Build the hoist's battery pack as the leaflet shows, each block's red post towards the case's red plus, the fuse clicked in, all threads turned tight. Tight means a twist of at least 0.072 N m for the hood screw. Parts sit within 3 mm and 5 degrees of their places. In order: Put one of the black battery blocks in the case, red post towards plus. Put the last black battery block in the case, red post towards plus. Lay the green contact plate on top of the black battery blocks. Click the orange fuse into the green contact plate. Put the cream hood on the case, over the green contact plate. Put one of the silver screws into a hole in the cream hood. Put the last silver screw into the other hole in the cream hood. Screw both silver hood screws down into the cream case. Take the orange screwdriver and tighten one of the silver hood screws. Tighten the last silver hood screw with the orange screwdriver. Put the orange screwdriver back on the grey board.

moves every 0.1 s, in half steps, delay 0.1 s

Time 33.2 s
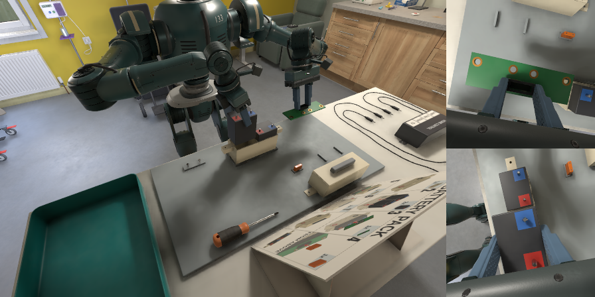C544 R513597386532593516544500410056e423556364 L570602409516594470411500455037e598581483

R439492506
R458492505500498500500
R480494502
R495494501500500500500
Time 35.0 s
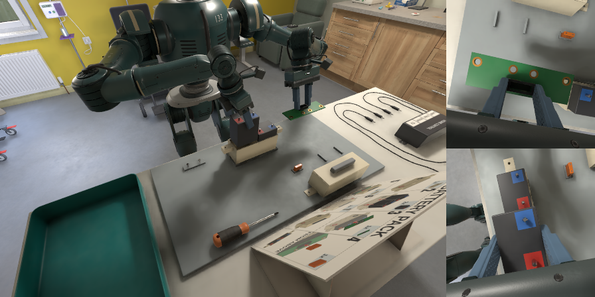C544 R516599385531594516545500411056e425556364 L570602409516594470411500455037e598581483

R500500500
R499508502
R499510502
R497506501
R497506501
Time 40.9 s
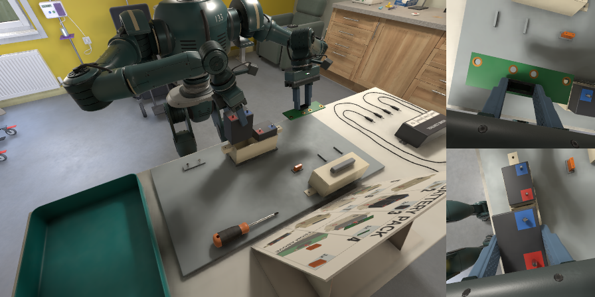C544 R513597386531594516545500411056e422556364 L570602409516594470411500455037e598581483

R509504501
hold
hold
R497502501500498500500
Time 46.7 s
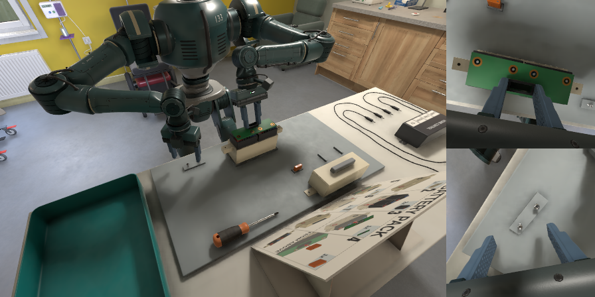C544 R465627372500600500597500477076e391562371 L524608391514595471411499455037e582563440

L500510500
hold
hold
L500502500502500501515
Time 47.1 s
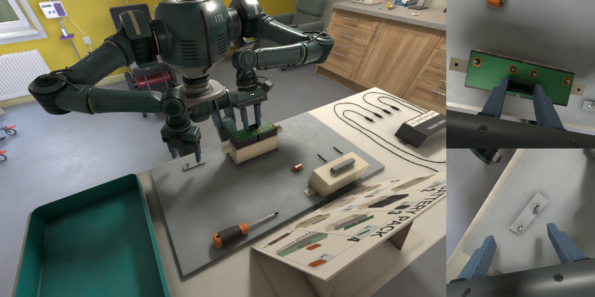C544 R465627372500600500597500477076e391562371 L524609391514594470411499454037e582564440

hold
hold
L500500500500500500500
L500488504
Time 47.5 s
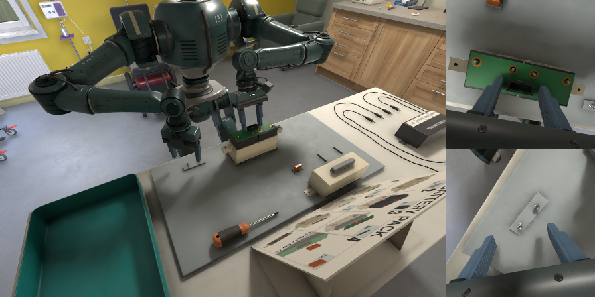C544 R465627372500600500597500477076e391562371 L524610391514595471411499455052e582564440

L498468511
L514456499
L545458475
L567472456
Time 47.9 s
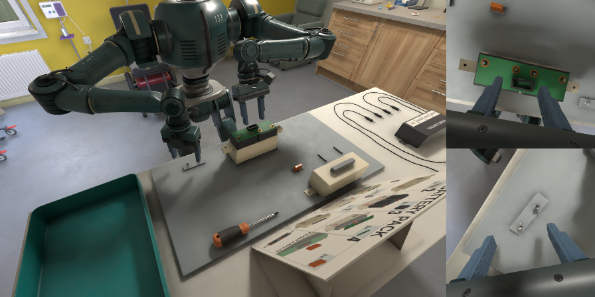C544 R465627372500600500597500477076e391562371 L526602391514595470411499455052e583561441

L577486448
L580496447501500498500
L580504447
L572524452
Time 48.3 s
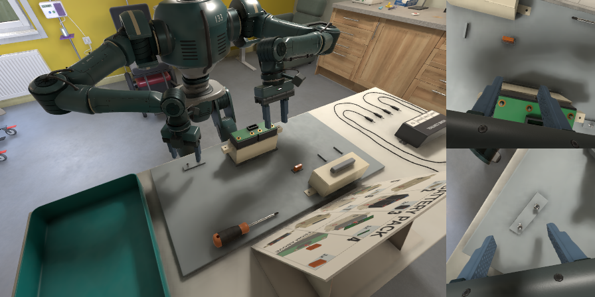C544 R465627372500600500597500477076e391562371 L543600379514595471411500455052e588559446

L560552461498502499500
L549572468
L538582474
L527572481
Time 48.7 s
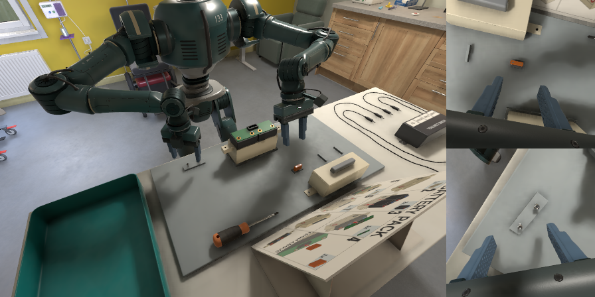C544 R465627372500600500597500477076e391562371 L556612371514595471411500455052e589563449

L519554488
L511532493
hold
L501500498
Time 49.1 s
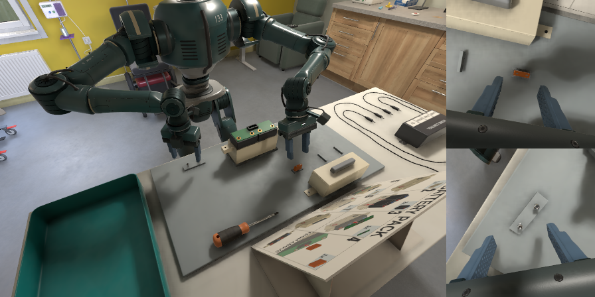C544 R465627372500600500597500477076e391562371 L560622368514594471411500455052e589569450

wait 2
L500500500
L500502500
L501514494
L503528490
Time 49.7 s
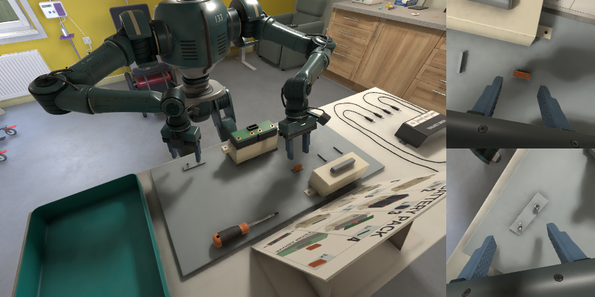C544 R465627372500600500597500477076e391562371 L560623368514594470411500455052e589569450

L504534489500498500500
L505536487
L504530489
L504524493
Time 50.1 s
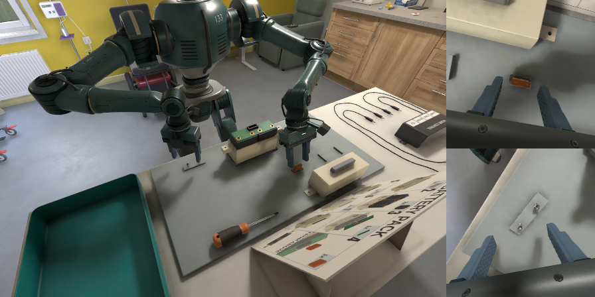C544 R465627372500600500597500477076e391562371 L561630365515594471411500454052e587572448

hold
L500504500
hold
hold
L500500500500500500460
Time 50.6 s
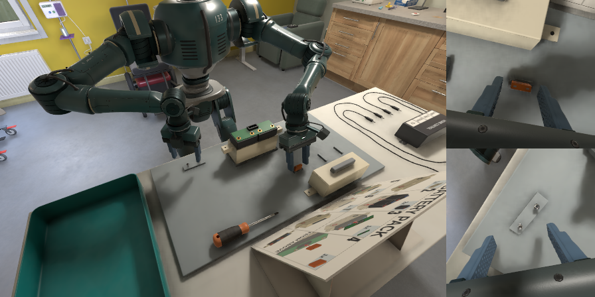C544 R465627372500600500597500477076e391562371 L562633365515594471411500454052e586573448

L500500500500500500460
L500498500500500500460
L500498500500500500463
hold
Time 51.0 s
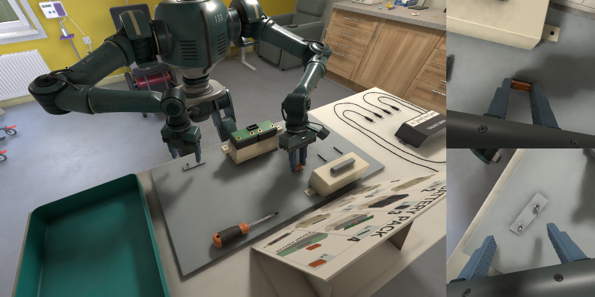C544 R465627372500600500597500477076e391562371 L562632365515594471411500454028e586573448

hold
L500486500
L498462499e505476499
L490436506
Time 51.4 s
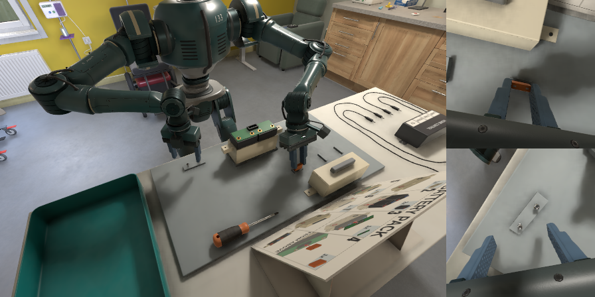C544 R465627371500600500597500477076e391562371 L562630365515594470411500454028e586573448

L478416517
L470406524
L464404526
L456416532
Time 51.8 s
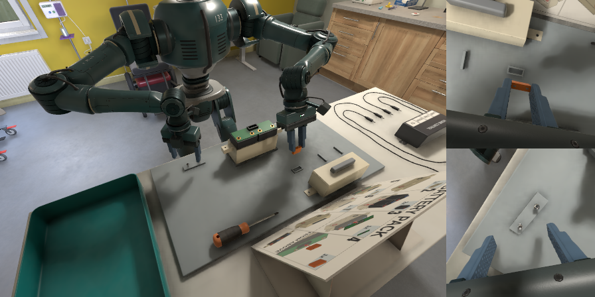C544 R465627372500600500597500477076e391562371 L556611369515594470411499454028e588565448

L444434541
L430458549
L421482556
L416498560
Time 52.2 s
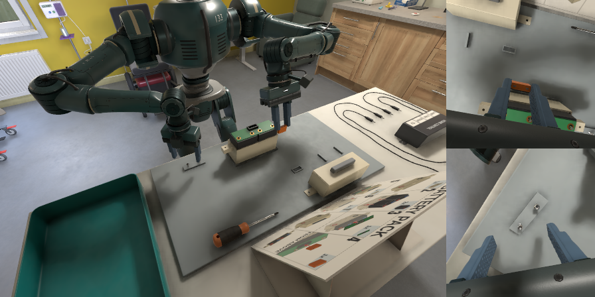C544 R465627372500600500597500477076e391562371 L542598379515594470411500455028e588559446

L416504560502502501500e480498475
Re498492499 L428506553
L446506540
L467504525500500500500
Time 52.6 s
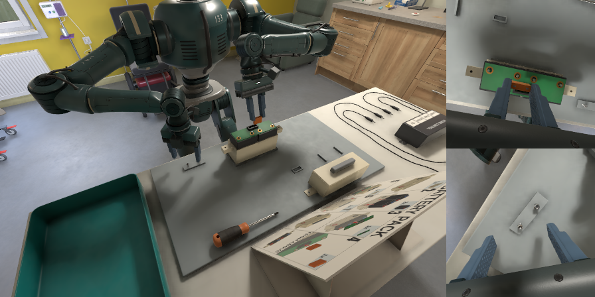C544 R465627371500600500597500477076e391561371 L526599391515594471411500455028e584558441

hold
L497500501
hold
hold
L502510492501500503500
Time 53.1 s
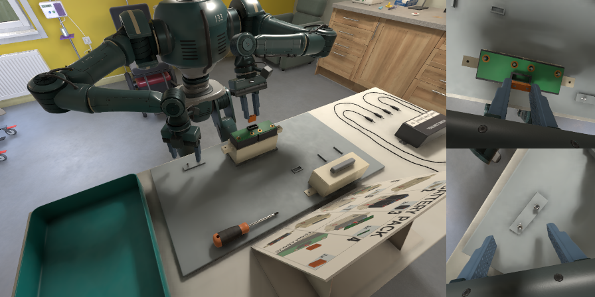C544 R465627371500600500597500477076e391561371 L523600393515594471411500455028e582558439

L506520485
L506520490499500502500
L502516497
L500516500
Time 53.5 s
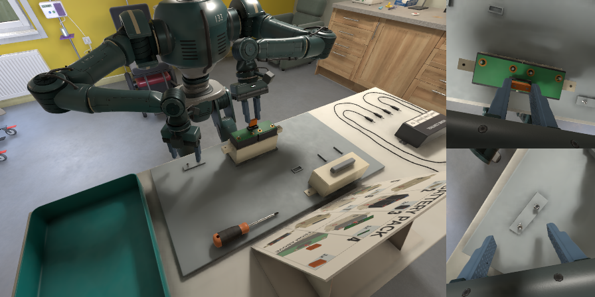C544 R465627371500600500597500477076e391561371 L523603391513595471411499455028e582560440

L500516500
L501518498
L501522498
L501526498
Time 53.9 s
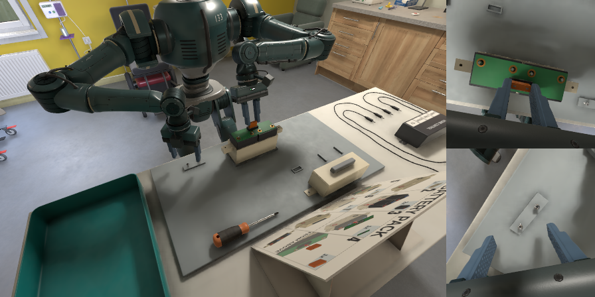C544 R465627372500600500597500477076e391561371 L523605391514594470411499455028e583562440

L501528498
L501516498
L501506498
L500500500
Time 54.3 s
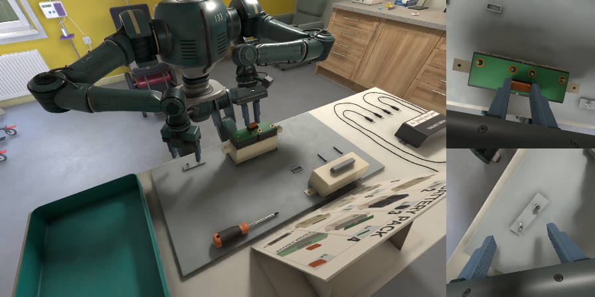C544 R465627372500600500597500477076e391561371 L523606391514594469411499455028e583562440

L500494500
hold
L500496500
hold
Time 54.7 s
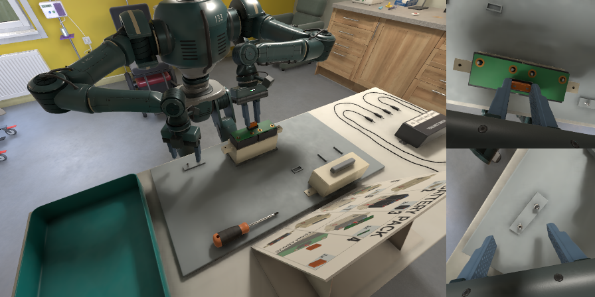C544 R465627372500600500597500477076e391561371 L523605391513595470411499455028e583562440

hold
L499502502
L499504502
hold
hold
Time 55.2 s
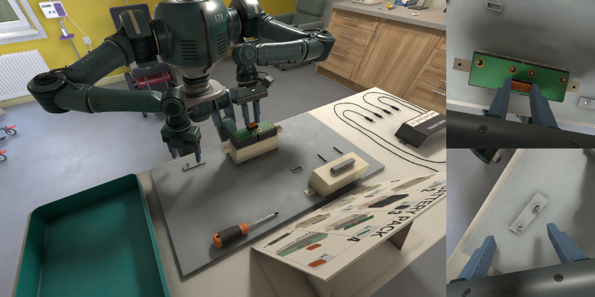C544 R465627371500600500597500477076e391561371 L523606391513595470411499455028e583562440

hold
L500500500500500500540
L500500500500500500540
L500500500500500500540
L500500500500500500540
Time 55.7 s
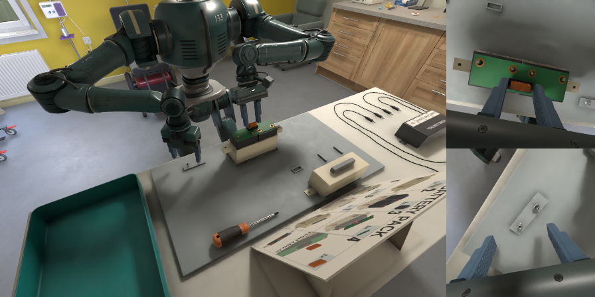C544 R465627372500600500597500477076e391561371 L523606391513595470411499455042e583562440

L500500500500500500540
L500500500500500500540
L500500500500500500540
L500500500500500500537
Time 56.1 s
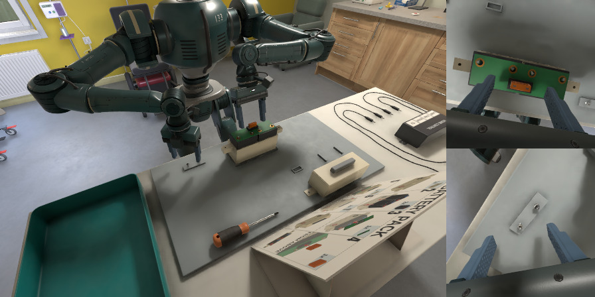C544 R465627372500600500597500477076e391561371 L523606391513595470411499455078e583562440

hold
hold
hold
hold
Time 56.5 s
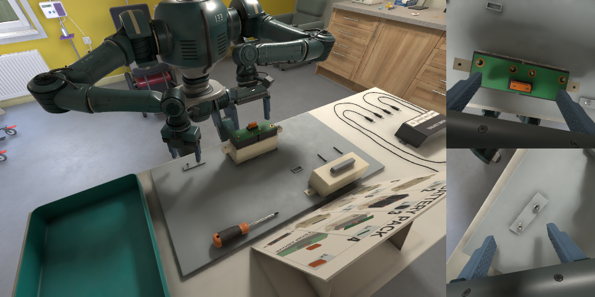C544 R465627372500600500597500477076e391561371 L523606391513595470411499455110e583562440

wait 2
L501488503
L500466507
L522466499
L559490474
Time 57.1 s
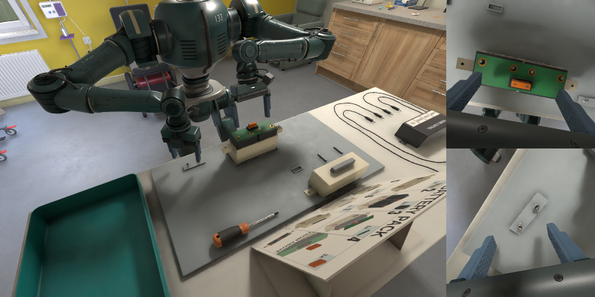C544 R465627371500600500597500477076e391561371 L523602392513595470411498455110e583560440

L584508454500498500500
L591516451
L589516450499500497500
L589516450
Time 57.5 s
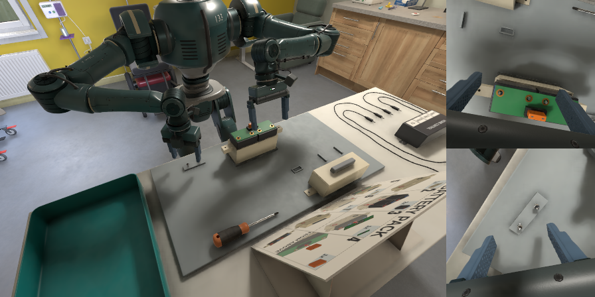C544 R466627371500600500597500477076e391561371 L540602384513595471411498454110e589560448

L591516451
L591516451
L589516450
L589516450499500497500
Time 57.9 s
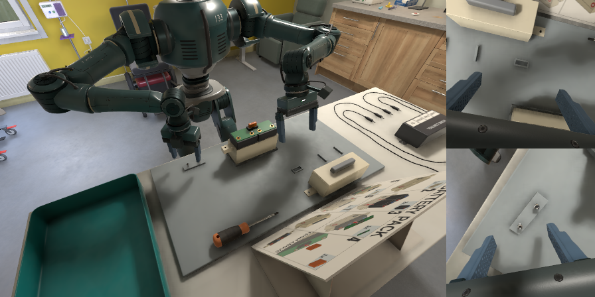C544 R465627372500600500597500477076e391561371 L560606373514594470411499455110e592561452

L588516452
L588514452
L575512458498498499500
L553510468
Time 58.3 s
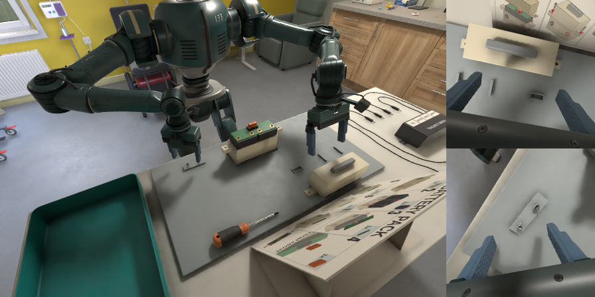C544 R465627372500600500597500477076e391561371 L580609362515594470411500455110e591562451

L533506480498500499500
hold
hold
hold
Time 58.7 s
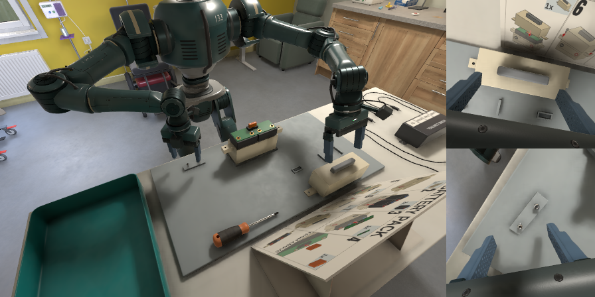C544 R465627371500600500597500477076e391561371 L588611358515594470411500454110e589563448

L500500500
R500510500501500498460 L501510494
R498528499501500498460 L502528485499500502500
R498538499503500499460 L504540481
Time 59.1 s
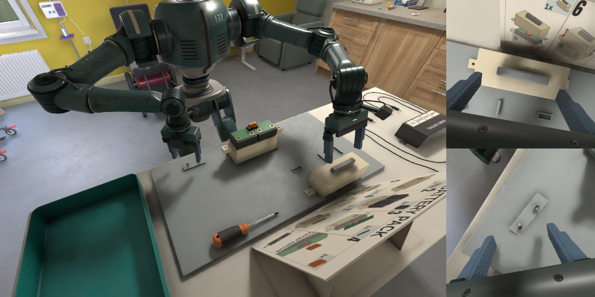C544 R466628372500600500597500477076e391561371 L589611357515594469411500454110e589563448

R500534500 L505540484
R499524502 L503528490498500499500
hold
R500502500500500500460
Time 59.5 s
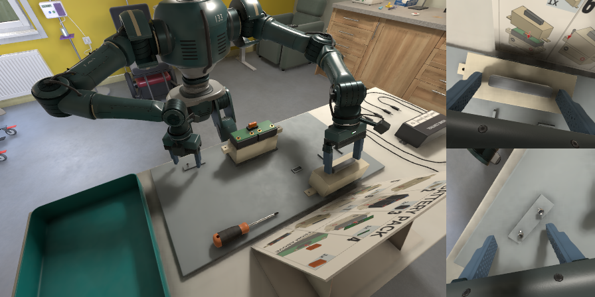C544 R465635371500600502597500477069e391564371 L589620354515594469411499454110e586566445

R500500500500500500464
hold
hold
hold
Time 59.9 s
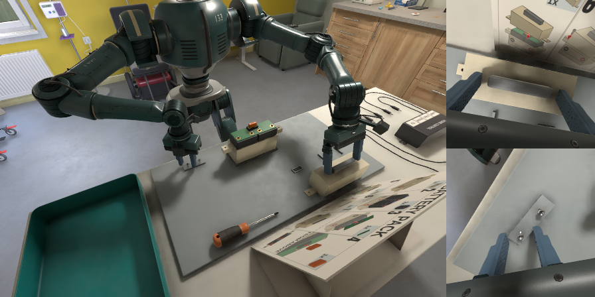C544 R465635372500600501597500477033e391564371 L589620354515594469411499454110e586566446

hold
R500500500500500500476 L500500500500500500460
L500500500500500500460
L500500500500500500460
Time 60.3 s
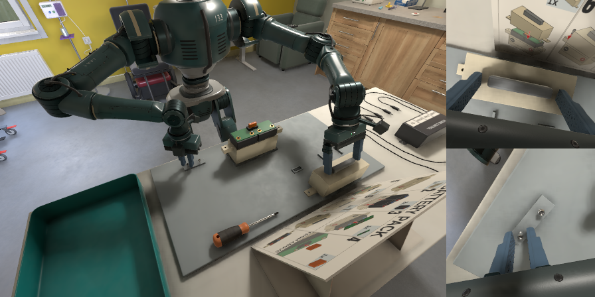C544 R465635372500600501597500477015e391564372 L589620354515594469411499454108e586566446

L500500500500500500460
L500500500500500500460
L500500500500500500490
R500496500 L500496500500500500490
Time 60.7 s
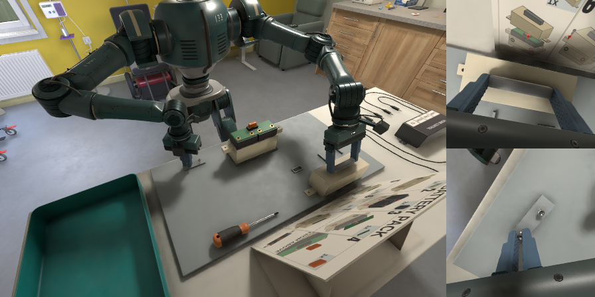C544 R465635372500600501597500477008e391564372 L589620354515594469411499454089e586566446

R498474499500498500500 L497474501500500500490
R492452493500494500500 L492446502
R474450480497484501500 L476422514
R456458468499472502500 L459412522
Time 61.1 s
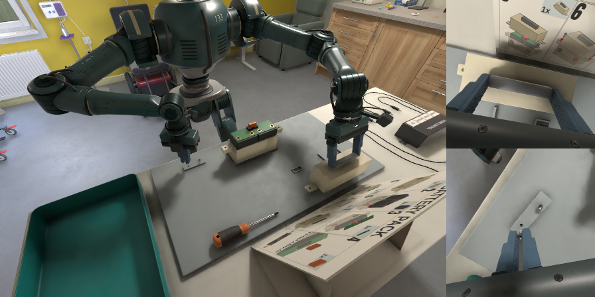C544 R464628370500600501598500480008e390562372 L588612354515594469411499454089e587564446

R449462461500464500500 L453408526
R448466458500464500500 L451410525
R448468458499464502500 L445416531
R448468458499464502500 L435428536e502462504
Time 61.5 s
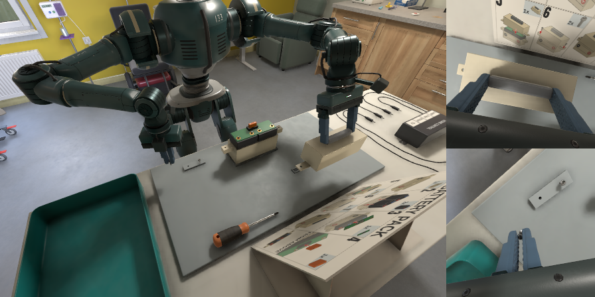C544 R453620362501600501600499506008e380558377 L577592360515594469411499454089e589556448

R448466458499464502500 L423452541e503472506
R451468460499466502500 L413476546
R463476469499472502500 L408492551
R474484478500480500500 L408496551
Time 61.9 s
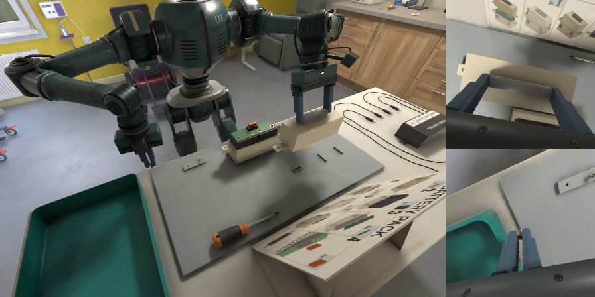C544 R442613353500600500595500532008e373555382 L560583370515594468411499454089e590550449

R485492489500490500500 L408500551
L408500551
L410498547499500502500
L417500544
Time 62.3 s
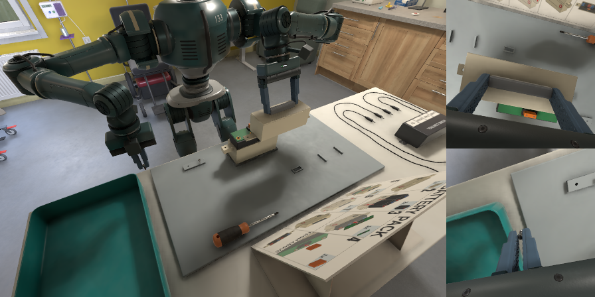C544 R439611350500600500592500539008e372555384 L539583381515594469411499454089e587549445

L428510539e477488475
L445524531e482480483
L471534518e491490492
L492536507
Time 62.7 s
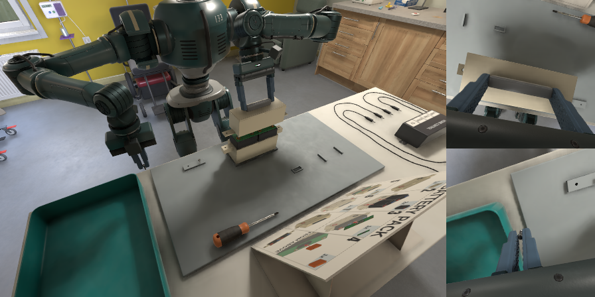C544 R439611351500600500592500539008e372555383 L525586388515594468411499454089e583547440

L500524500
R500498500
hold
hold
hold
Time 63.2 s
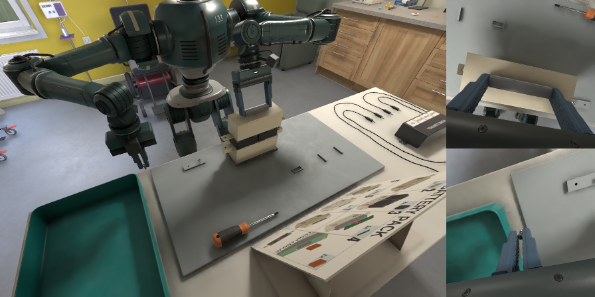C544 R439611351500600500592500539008e372555383 L525591389515594468411499454089e583548440

hold
hold
R500502500
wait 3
L499510502501500498500
L497520501
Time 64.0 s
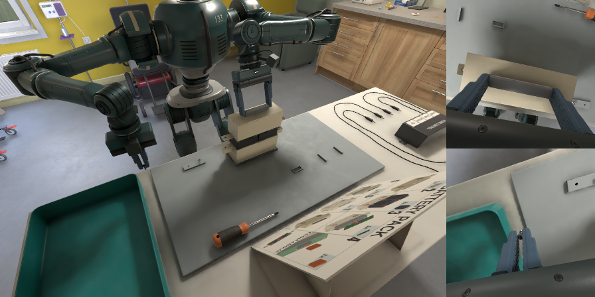C544 R439611351500600500592500538008e372555383 L525591389515594468411499454089e583548440

L498522499
L500522500
L500524500
L499526502
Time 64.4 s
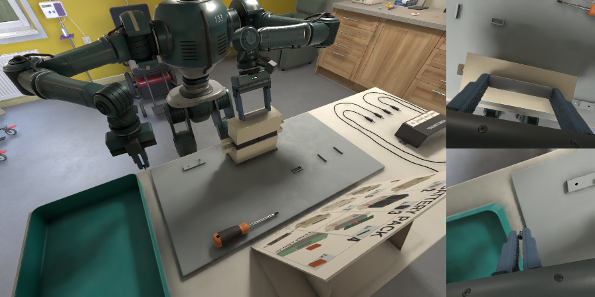C544 R439611351500600500592500539008e372555383 L525595389515594469411500454089e582551439

L499524502
L500520500
L500512500
hold
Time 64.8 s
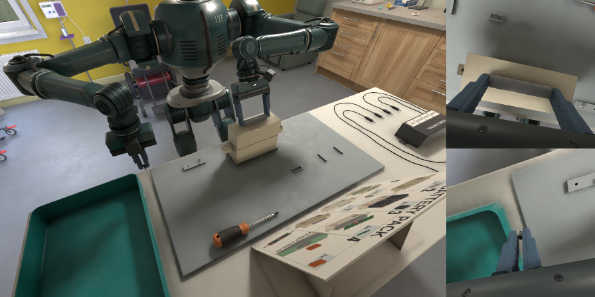C544 R439611351500600500592500539008e372555383 L525601389516594469411500454089e582554439

hold
L500504500500500500519
hold
hold
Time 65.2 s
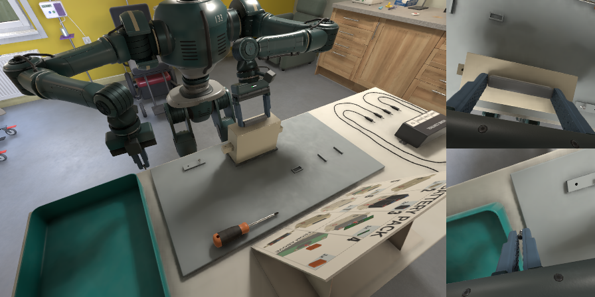C544 R439611351500600500592500539008e372555383 L525601389516594469411500454098e582554439

hold
hold
hold
L498486503
L494460510500498500500
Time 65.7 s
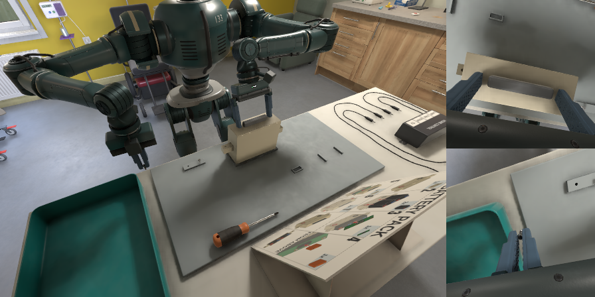C544 R439611351500600500592500539008e372555383 L525601389516594469411500454108e582554439

L477438508503492502500
L457424494505484507500e465456468
L440424479506478510500e447436460
L426432473507474511500e433436456
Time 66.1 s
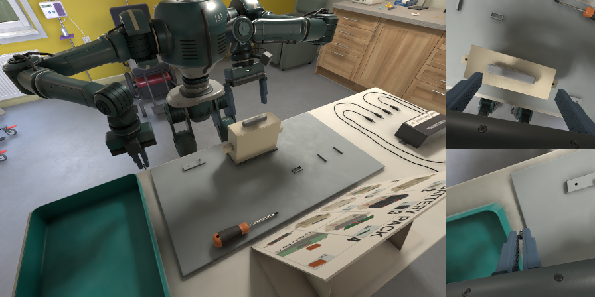C544 R439611351500600500592500539008e372554383 L518587389514595472415497447108e578547436

L414452469507474511500e417458452
L404478463507474511500
L404508463507474511500
L412536468507472511500
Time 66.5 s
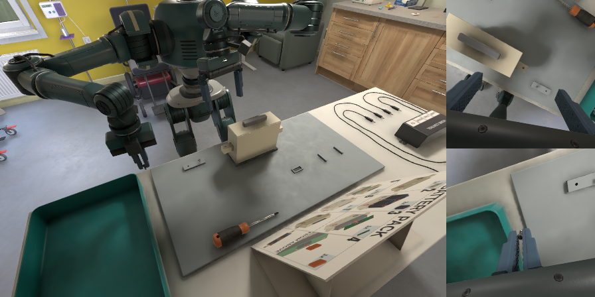C544 R439611351500600500592500539008e372555383 L498578381511598481428494431108e561537425

L430564473507470511500
L452588483508472509500
L467604490507474508500
L473608491507474508500
